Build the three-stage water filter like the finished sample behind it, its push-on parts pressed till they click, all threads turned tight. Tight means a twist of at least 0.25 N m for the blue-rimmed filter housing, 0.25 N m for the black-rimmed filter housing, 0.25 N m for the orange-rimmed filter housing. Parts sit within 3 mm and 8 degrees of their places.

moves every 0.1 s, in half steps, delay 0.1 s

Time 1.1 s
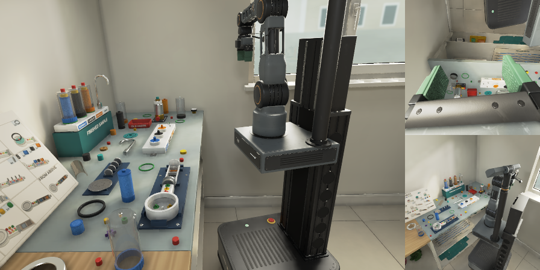C521 R559525585500600500522500402094e570473501

hold
R500498500
Re500510500
Re500522500
Re500532500
Re500534500
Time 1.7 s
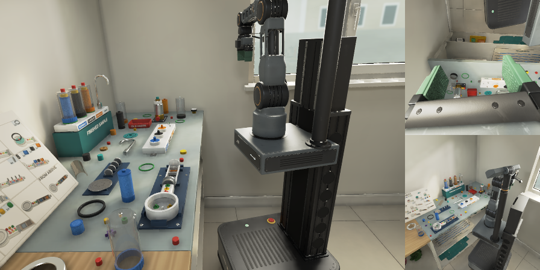C521 R559525585500600500522500402094e570475501

Re499534502
R500500500e499530502
R500502500e499522502
Re500512500
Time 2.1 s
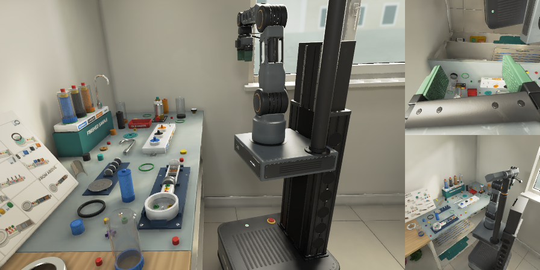C521 R559525585500600500522500402094e570482502

hold
hold
R475492503500500500483
R447490505
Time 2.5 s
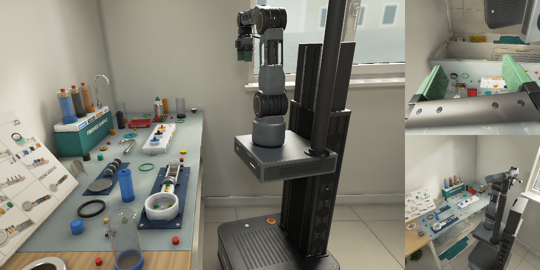C521 R559525585500600500522500402094e570484502

R418510510500512500500
R404540513500526500500
R399566515500536500500
R403582512500542500500
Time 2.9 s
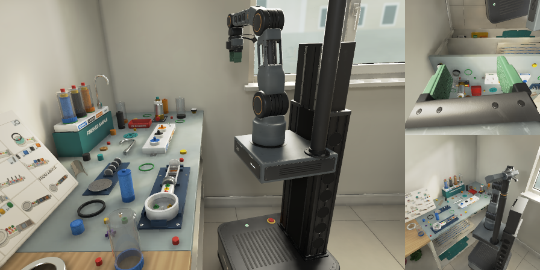C521 R545527587501600500513500401077e568484506

R407588513501548503500
R407590513501552503500
R408588511500556500500
R410588512500558500500
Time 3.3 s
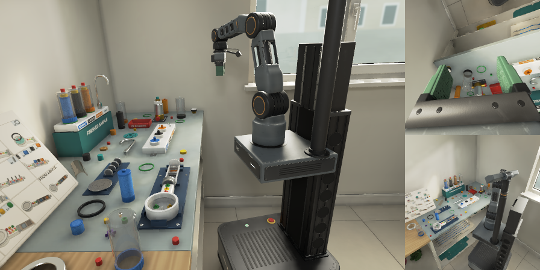C521 R525544590500600500480500402077e562486514

R410588512501558503500
R410588512501560503500
R410588512502560501500
R407590513500560500500
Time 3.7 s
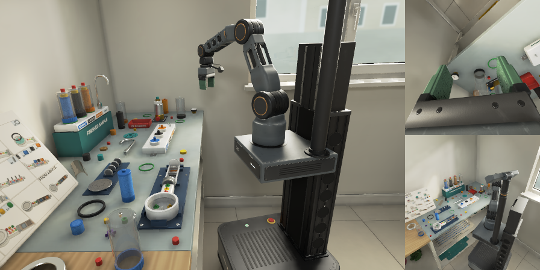C521 R506562592500600500442500418077e552492524

R406590514499558502500
R406590514501556503500
R407590513502552501500
R408590511502548501500
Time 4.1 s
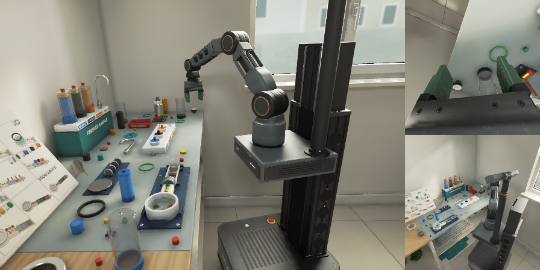C521 R487581595500600499414500448077e538503533

R415584511500538500500
R430572510501526503500
R447554509501512503500
R464538506
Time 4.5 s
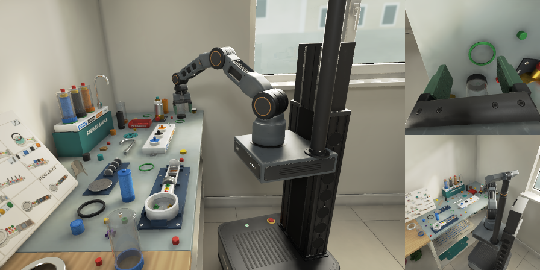C521 R470598597501600500404501473077e526518540

R482520503
hold
hold
hold
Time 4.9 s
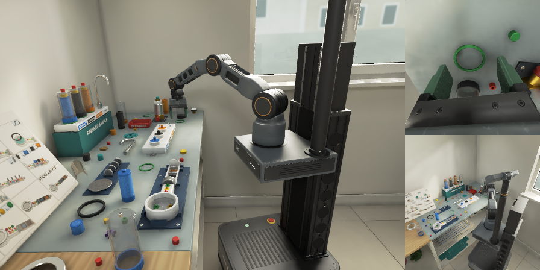C521 R465603597500600500403500475077e522524542

R506498490500498500500
R513498480
R512512481
R506532490
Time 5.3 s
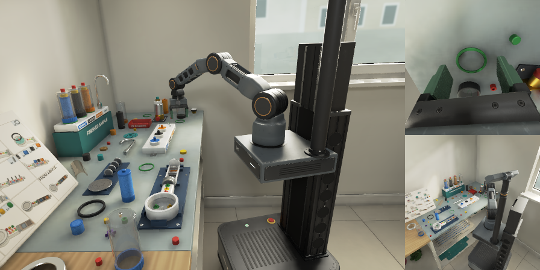C521 R466602595500600500403500474077e523522540

R502536497
R501528498
R500514500
hold
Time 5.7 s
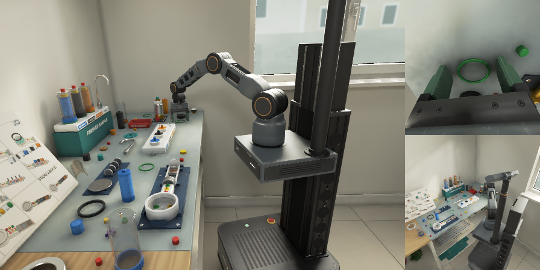C521 R467608594500600500403500474077e523523541

hold
R500500500500500500470
hold
hold
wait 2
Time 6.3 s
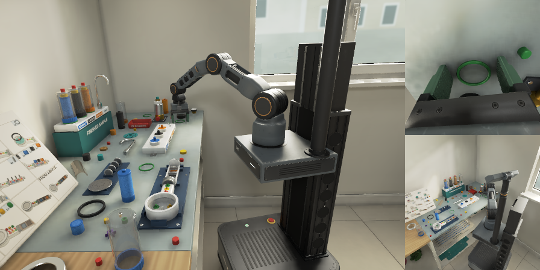C521 R467609594500600500403500474076e522523541

hold
hold
hold
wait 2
R498474492500498500500
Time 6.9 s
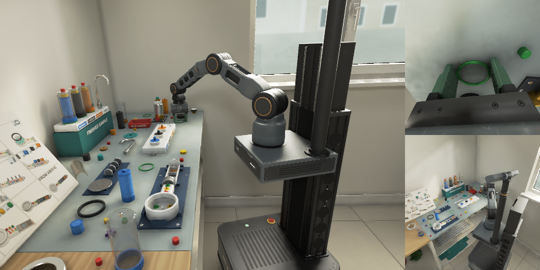C521 R467609594500600500403500474057e522523541

R495448478500496500500
R489428446500484500500
R482428416500472500500
R475434393501460498500
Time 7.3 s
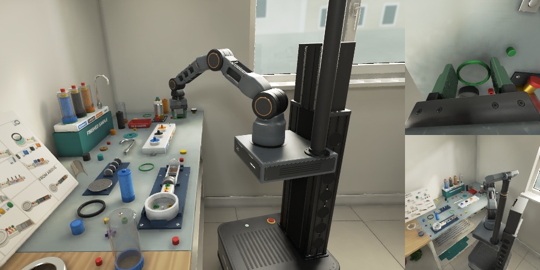C521 R466601589500600500405500469057e524517537

R473446381501454498500
R473458377498448499500
R472466374498442499500
R472468372498440499500
